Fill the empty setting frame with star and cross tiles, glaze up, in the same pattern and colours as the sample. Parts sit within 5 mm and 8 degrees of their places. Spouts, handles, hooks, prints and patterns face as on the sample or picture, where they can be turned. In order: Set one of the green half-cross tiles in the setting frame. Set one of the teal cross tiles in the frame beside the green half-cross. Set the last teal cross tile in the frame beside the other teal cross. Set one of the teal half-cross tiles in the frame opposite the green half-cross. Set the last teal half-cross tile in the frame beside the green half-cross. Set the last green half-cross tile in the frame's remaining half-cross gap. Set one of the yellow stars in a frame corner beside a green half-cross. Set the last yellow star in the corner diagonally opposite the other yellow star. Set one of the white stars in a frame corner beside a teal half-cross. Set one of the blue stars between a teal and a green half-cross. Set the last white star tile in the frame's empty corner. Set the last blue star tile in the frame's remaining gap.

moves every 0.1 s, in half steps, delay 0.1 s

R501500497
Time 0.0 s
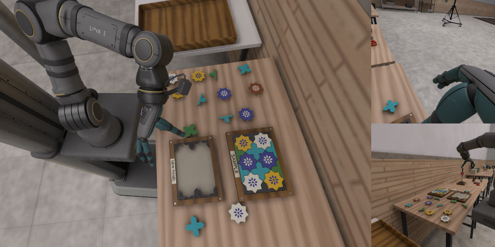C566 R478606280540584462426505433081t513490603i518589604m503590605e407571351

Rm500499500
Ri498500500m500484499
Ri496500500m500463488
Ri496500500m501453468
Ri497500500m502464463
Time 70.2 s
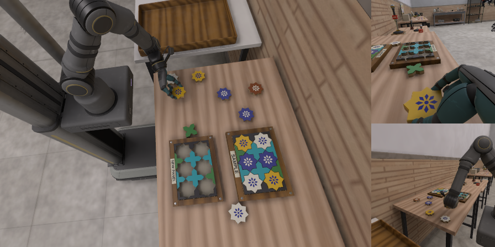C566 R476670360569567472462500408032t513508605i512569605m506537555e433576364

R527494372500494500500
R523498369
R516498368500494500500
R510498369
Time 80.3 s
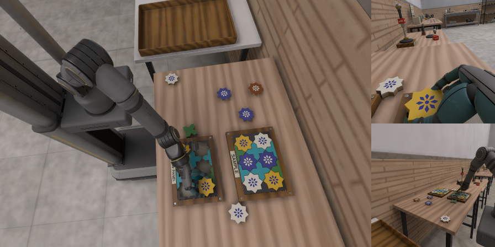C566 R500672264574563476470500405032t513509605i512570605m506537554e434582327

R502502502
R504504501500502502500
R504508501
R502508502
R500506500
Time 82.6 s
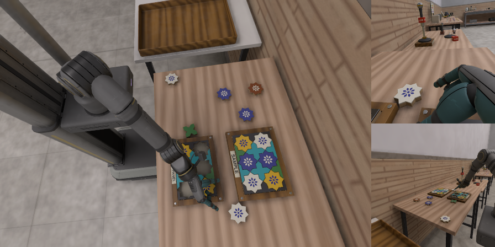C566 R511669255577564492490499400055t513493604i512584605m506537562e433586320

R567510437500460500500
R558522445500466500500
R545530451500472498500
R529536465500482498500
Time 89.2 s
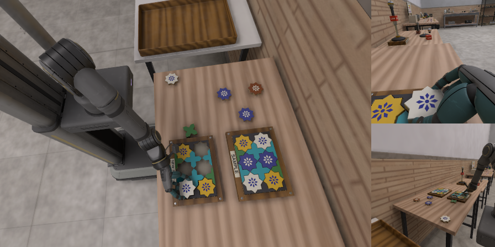C566 R483674263571566477470498405033t513509604i512570605m506538553e426578323

R502502500t500499500i500501500
Rt500498500i500501500
R502498500t500498500i500502500
R503486504t500491500i501508500m500499504
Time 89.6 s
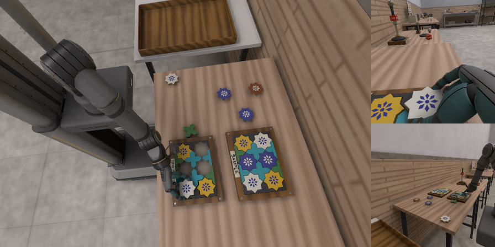C566 R483675263571566477470498405036t513507605i512573605m506538553e426578323

R510472511t500487500i501512499m500500505
R525468529500496500500t500488499m500500505
R544470550500494498500t500493499m499500505e496484525
R562480574500490498500i500502500m499499504
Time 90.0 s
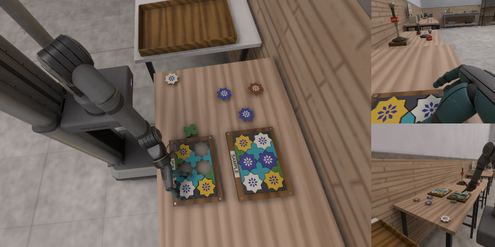C566 R485671264571566477471498404053t513495605i513584605m506538557e425576325

R576488590500490498500m500499504
R584496599500488498500
R588498602500488498500
R589500604502486498500
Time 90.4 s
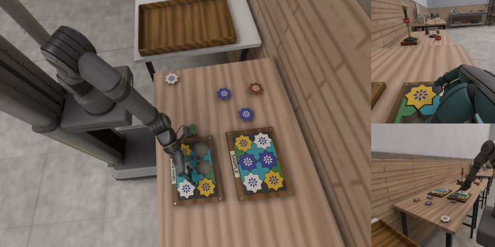C566 R496669278573565481476499403056t513493604i513586605m505536562e427575330

R591500604502486498500
R591500604502488498500
R591500604499488496500
R589500604499488496500
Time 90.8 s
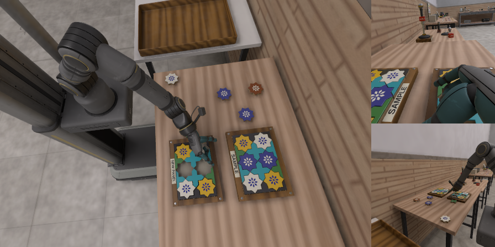C566 R512669296575565487483499401056t513493604i513586605m506536562e433578335

R589500606499486496500
R589500604502486498500
R589500604502488498500
R588502602502488498500
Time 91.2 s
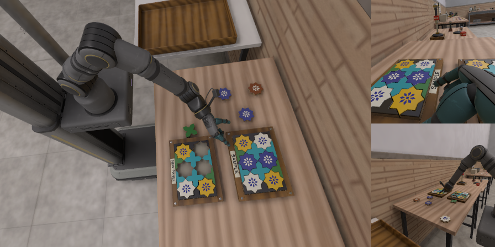C566 R527669314577563492491499400056t513493604i513586605m506536562e440583340

R584508599499488496500
R574520586499488496500
R559532568
R539540543502494498500
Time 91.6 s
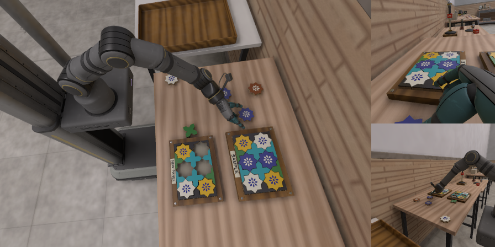C566 R541670331578562498497500400056t513493604i513586605m506536562e447590346

R522540523
R507528509
hold
R500504500
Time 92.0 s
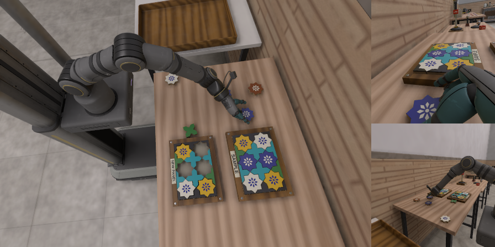C566 R547677336579562500500500400056t513493604i513586605m506536562e452598348

hold
hold
R502514498t500505501i500496501e505512493
R502526498t500511501i500491501
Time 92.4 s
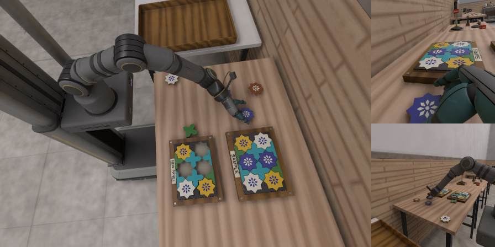C566 R547677337579561500500500400056t513493604i513586605m506536562e452598348

R502526498t500514500i500488500
Rt500511500i500490500
Rt500510499i500491499
Ri500496500
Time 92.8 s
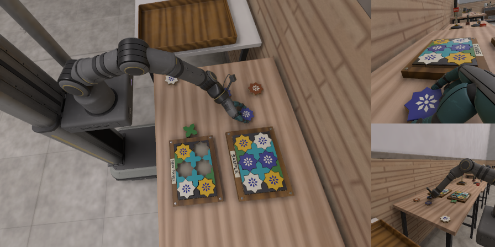C566 R547681336579561500500500400036t513507605i513573606m506536562e453601348

Rt500502500i500501500
Rt500507500i500495500m500500499
Rt500513499i501487499m500500497
R500498500t500517498i501483498
R500488500t501516498m500500497
R500474498t501518498i501482498m500500497
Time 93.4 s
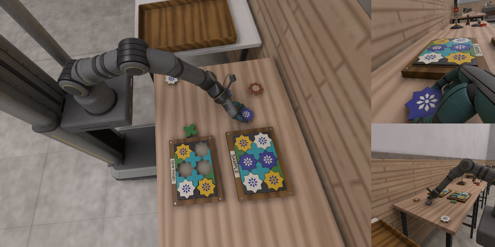C566 R547681336579561500500500400032t513510604i513571605m506536560e453601348

R495454495
R486440486500502500500m500500497
R463442467500506500500
R437454445500510500500
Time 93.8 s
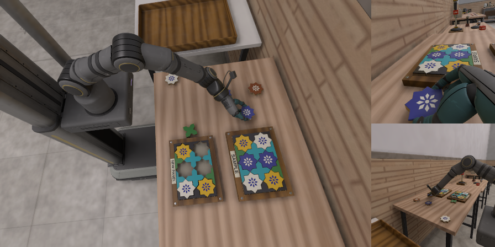C566 R546673335579561500500500400031t513510604i512571605m506537556e451596347

R416472426500512500500i502483498m500500498
R405486417500512500500
R398496412500514502500
R398500412500514502500m500501498
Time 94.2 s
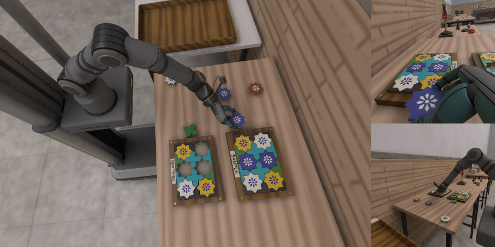C566 R532669323579561495493500400031t513510605i513571605m506537554e444586344

R397500410500516500500
R398500412500514500500
R398500412500514500500
R398500412500514502500
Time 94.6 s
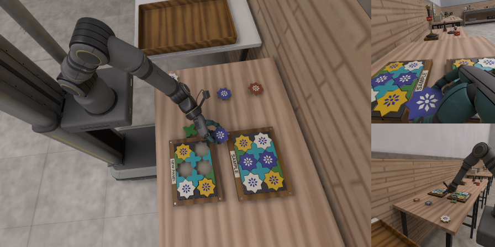C566 R514669308578561489485500401032t513510605i513571605m506538553e436579340

R398500412500516502500
R398500414500516500500
R402500416500514500500
R407502421500514500500e466488473
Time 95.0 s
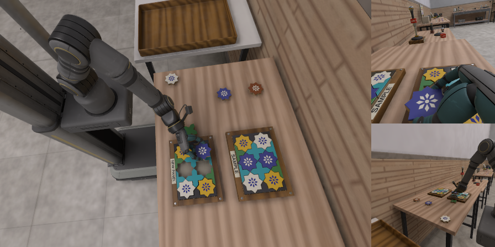C566 R497669293577561482477500403032t513510605i513571605m506538553e429574337

R421506431500512500500
R435512443498510500500
R456518460
R474522478500504502500
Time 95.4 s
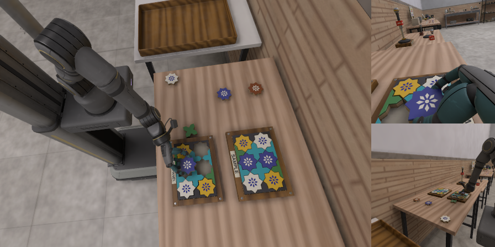C566 R483670282576561477470500404032t513510605i513571605m506538553e424573332

R491518491
hold
R500502500
hold
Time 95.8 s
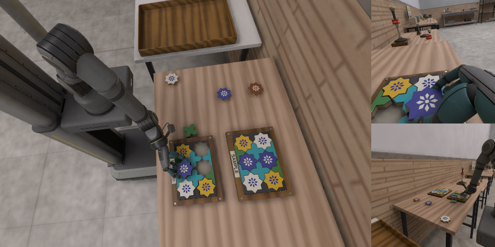C566 R481673280575562476469500405032t513510605i513571605m506538553e425574330

hold
R502502502
R502504502500502500500
R502508502
R502508502
R502506500
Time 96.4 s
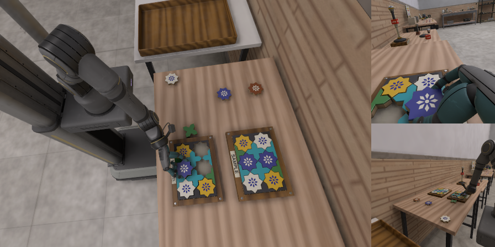C566 R481674280575562475469500405032t513510605i513571605m506538553e426574330

hold
hold
R500500500t503517497i501483498
hold
hold
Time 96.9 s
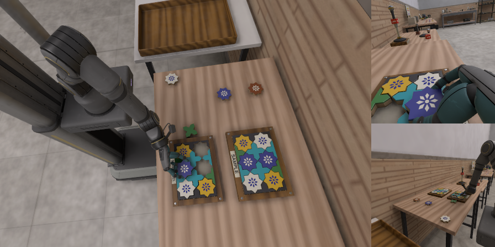C566 R482674280575562475469500405032t513510604i513571605m506538553e427575330

R500502500t500509500i500491500
R500504502t498500500i501500500
Rt499499500i501501500
Rt499499500i500501500
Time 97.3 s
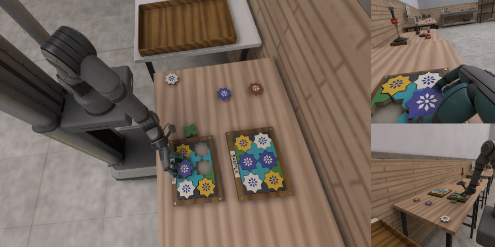C566 R482674280575562475469500405033t514509605i512571605m506538553e427575330

R500502500t500498500i500502500
R500498500t500497500i500502500
R501486504t500491500i500508500m500499504
R502472514t500486500i500511500m500500505
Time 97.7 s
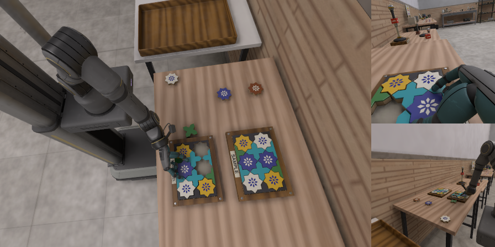C566 R482675281575562475469500405037t513507604i513574605m506538553e427575329

R506468540500498500500i500510500m500500505
R512470567500496502500m500500505
R517480599500494502500m500500504
R518488619500492502500m500500504
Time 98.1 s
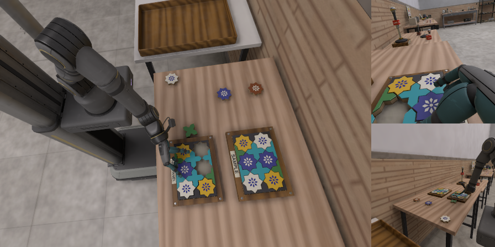C566 R482670286575562476469500405055t513493604i513585605m506537558e424572334

R516494633500492502500
R513498638500490502500
R509500640500490502500
R503500641500490502500
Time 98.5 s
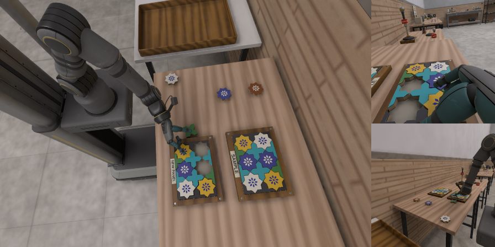C566 R485669307575563479474500404055t513493604i513584605m506537562e424570342

R497500640502492502500
R491500639502492502500e512504537
R485500638500490502500
R478500637500490502500
